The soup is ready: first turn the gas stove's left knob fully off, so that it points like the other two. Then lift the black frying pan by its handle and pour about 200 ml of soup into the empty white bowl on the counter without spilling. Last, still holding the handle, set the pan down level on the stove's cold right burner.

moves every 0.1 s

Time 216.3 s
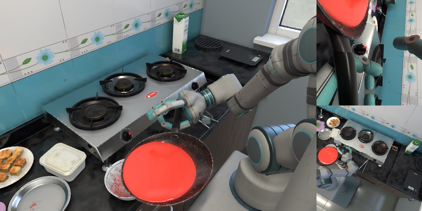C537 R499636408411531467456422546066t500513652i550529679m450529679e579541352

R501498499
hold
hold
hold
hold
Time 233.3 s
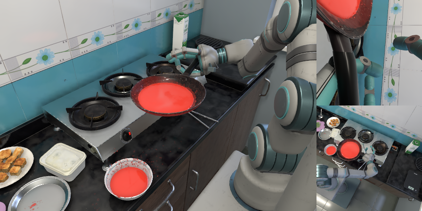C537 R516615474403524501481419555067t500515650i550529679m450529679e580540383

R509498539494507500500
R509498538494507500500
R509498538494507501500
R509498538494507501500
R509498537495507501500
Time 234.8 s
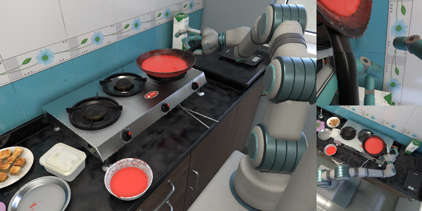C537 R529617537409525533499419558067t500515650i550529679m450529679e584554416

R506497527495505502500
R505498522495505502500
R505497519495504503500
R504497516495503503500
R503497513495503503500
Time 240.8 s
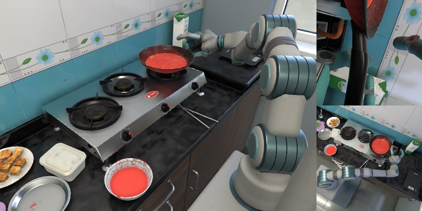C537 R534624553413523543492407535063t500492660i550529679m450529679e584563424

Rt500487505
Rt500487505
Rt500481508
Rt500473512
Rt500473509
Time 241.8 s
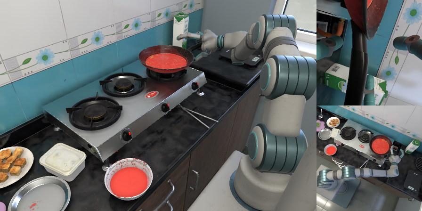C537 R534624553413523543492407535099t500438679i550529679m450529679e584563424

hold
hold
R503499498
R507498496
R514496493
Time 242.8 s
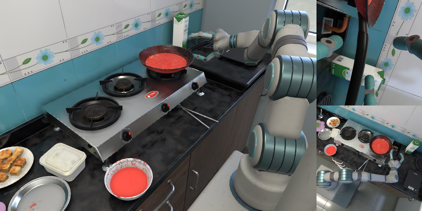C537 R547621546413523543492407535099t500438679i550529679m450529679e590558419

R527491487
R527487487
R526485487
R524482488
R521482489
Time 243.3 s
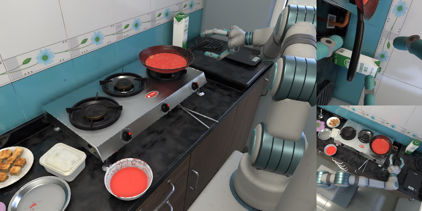C537 R562613539413523543492407535099t500438679i550529679m450529679e595554413

R518483491
R513488494
R508492496
R503496498e501503497
hold
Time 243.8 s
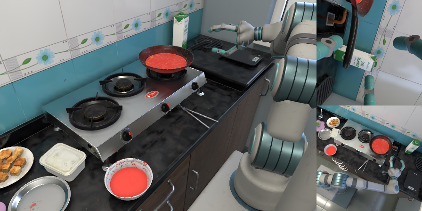C537 R569607535413523543492407535099t500438679i550529679m450529679e596552409

hold
R500500500
hold
hold
hold
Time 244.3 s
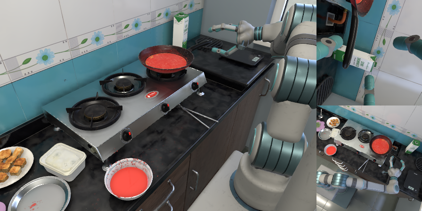C537 R569607535413523543492407535099t500438679i550529679m450529679e596552409

hold
hold
hold
hold
hold
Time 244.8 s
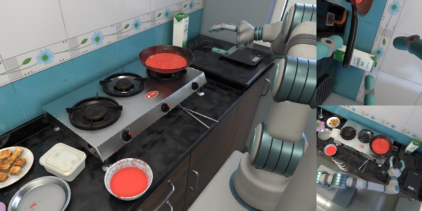C537 R569607536413523543492407535099t500438679i550529679m450529679e596552409

hold
hold
hold
hold
hold
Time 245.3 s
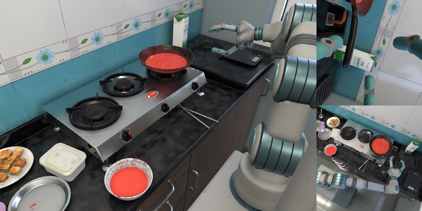C537 R569607536413523543492407535099t500438679i550529679m450529679e596552409

done
